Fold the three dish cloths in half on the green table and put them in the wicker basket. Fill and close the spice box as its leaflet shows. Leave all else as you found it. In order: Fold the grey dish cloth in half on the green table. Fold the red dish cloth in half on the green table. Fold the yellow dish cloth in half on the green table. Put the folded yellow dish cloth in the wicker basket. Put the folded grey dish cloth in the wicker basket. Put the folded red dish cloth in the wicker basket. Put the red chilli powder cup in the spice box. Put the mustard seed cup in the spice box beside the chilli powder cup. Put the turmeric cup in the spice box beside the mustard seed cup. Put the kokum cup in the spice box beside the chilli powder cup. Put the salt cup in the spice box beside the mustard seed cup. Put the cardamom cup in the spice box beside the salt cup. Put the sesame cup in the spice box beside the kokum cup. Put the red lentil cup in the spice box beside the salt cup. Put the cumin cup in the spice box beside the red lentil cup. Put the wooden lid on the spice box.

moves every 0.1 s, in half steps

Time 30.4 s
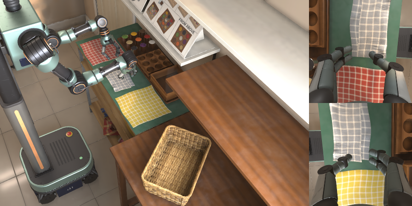C548 R473841613488592537586491550040t500471646i512528647m488528647e412792549 L447841657526592472414509450040t500529645i512472646m488472647e361792635

hold
hold
L496496498
R496498500 L498498498500500500500
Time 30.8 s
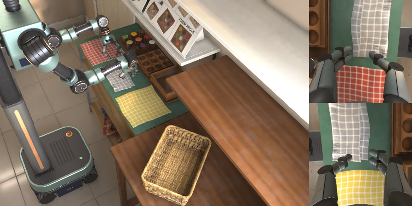C548 R474841613488592537586491550040t500471646i512528647m488528647e413791549 L447840657526592472414509450040t500529645i512472646m488472647e362791636

R490502499498500502500 L497502492498500502500
R482506498495500506500 L492506483498500504500
R474510495495500508500 L488510479497500508500
R470512495495500508500 L487512476495500510500
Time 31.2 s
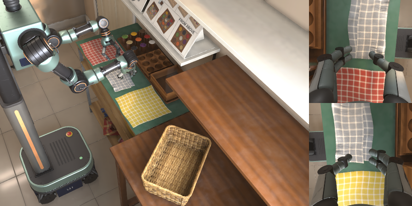C548 R470842613485593534586496550040t500471646i512528647m488528647e412792550 L446842655523593470414505450040t500529645i512472646m488472647e362792634

R472514497495500508500 L489514475495500510500
R472518497495500510500 L488518477495500510500
R476522495495500511500 L490520481493500509500
R482522496495500511500 L492522485493500509500
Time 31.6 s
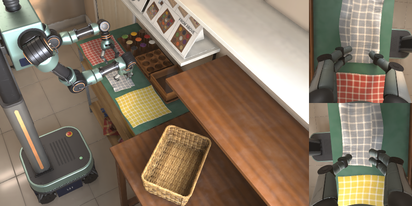C548 R465847612478593531586504550040t500471646i512528647m488528647e410792550 L444846650516593466414496450040t500529645i512472646m488472647e363791633

R488522499495500510500 L495522489495500510500
R492524499495500508500 L497522492495500510500
R496522500 L498522496
R498522498498500502500 L498524500
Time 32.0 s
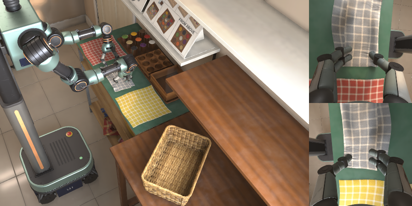C548 R463852612473592528586510550040t500471646i512528647m488528647e413791551 L443852648510592463414489450040t500529645i512472646m488472647e366790635

R498520498 L496520500
R498516498 L496516500
R498508500 L498510500
hold
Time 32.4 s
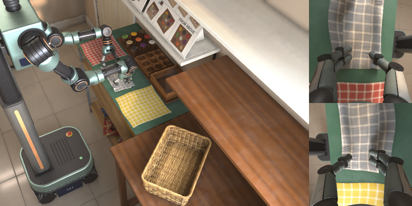C548 R463856612472592527586511550040t500471646i512528647m488528647e414790551 L443856648510592463414489450040t500529645i512472646m488472647e366790635

hold
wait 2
R500498500
R502498502 L502498500
R504498502 L504498502
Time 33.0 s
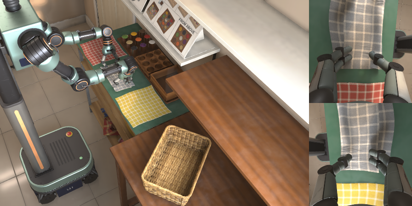C548 R463856612473592527586511550040t500471646i512528647m488528647e414790552 L444856649511592463414489450040t500529645i512472646m488472647e366789636

R506498505 L504496504
R508498505 L506496505
R506498505 L506498505
R506498505 L506498505
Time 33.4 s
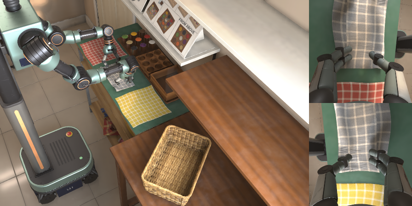C548 R465856613472592527586511550040t500471646i512528647m488528647e416789553 L445856650510592463414489450040t500529645i512472646m488472647e368788637

R508498505 L506498505
R508498505 L506498505
R507498507 L506498505
R507498507 L506496505
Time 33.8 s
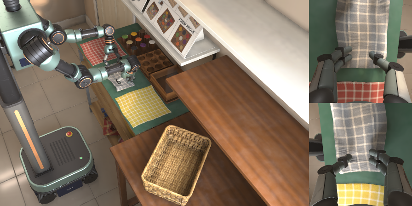C548 R467856615473592527586511550040t500471646i512528647m488528647e418787554 L447855651511592463414490450040t500529645i512472646m488472647e369787638

R506498505 L504498504
R504498504 L504498502
R506496505 L506498503
R506498505 L504498502
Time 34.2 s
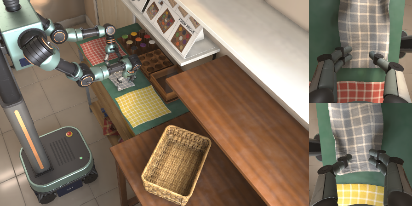C548 R469856616473592527586511550040t500471646i512528647m488528647e420786555 L448856652510592463414489450040t500529645i512472646m488472647e371786640

R504498502 L502498502
hold
hold
hold
L494490495
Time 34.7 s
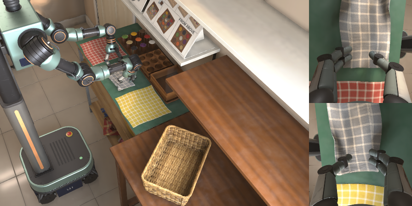C548 R469856616473592527586511550040t500471646i512528647m488528647e421785555 L448856652511592463414490450040t500529645i512472646m488472647e371785640

L489484493
L481486488
L476492483
L475500485
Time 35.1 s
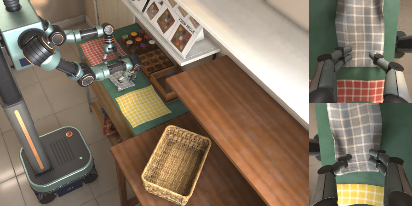C548 R469856616473592527586511550040t500471646i512528647m488528647e421785555 L445853650511592463414490450040t500529645i512472646m488472647e368788637

L483506490
L490510495
L496512498
hold
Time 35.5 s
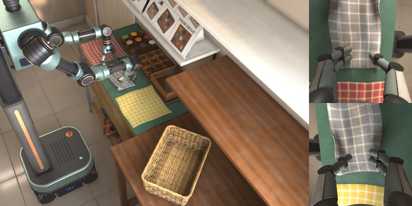C548 R469856616473592527586511550040t500471646i512528647m488528647e421785555 L443856649510592463414489450040t500529645i512472646m488472647e366790636

hold
L500498500
L504498502
L508498505
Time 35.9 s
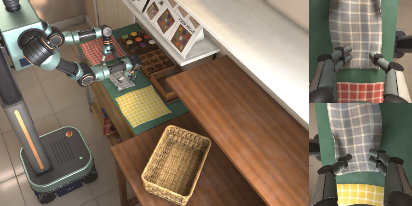C548 R469856616473592527586511550040t500471646i512528647m488528647e421785555 L443856649510592463414489450039t500529645i512472646m488472647e366789636

L510498505
L510498505
L508498505
L508498505
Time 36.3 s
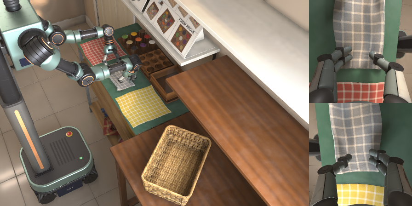C548 R469856616473592527586511550040t500471646i512528647m488528647e421785555 L446856650510592463414489450039t500529645i512472646m488473647e369788638

L510498505m500499500
L508498505
L506498505
hold
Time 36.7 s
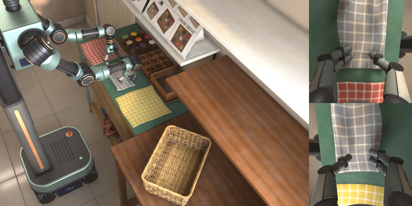C548 R469856616473592527586511550040t500471646i512528647m488528647e421785555 L448856652510592463414489450039t500529645i512472646m488473646e371786639

Lm500498500
hold
hold
R498488500 L498486498
R498476498 L498476498
